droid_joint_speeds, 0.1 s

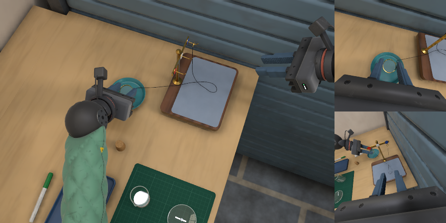R joints 19 34 -30 119 -147 62 12, 754 -134 197, 66 43 -62, 54 -84 0, 24. L joints 34 27 -37 79 -117 51 -33, 934 148 46, 47 -58 -66, -78 -63 0, 37. Torso joints 829. Camera 537 235 803, 35 -19 -92, -49 -87 -1

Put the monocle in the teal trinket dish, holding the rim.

[0.00, 0.00, 0.00, 0.00, 0.00, 0.00, 0.00, 0.78, 0.01, 0.00, 0.00, -0.01, 0.00, 0.00, 0.00, 0.71, 0.000]
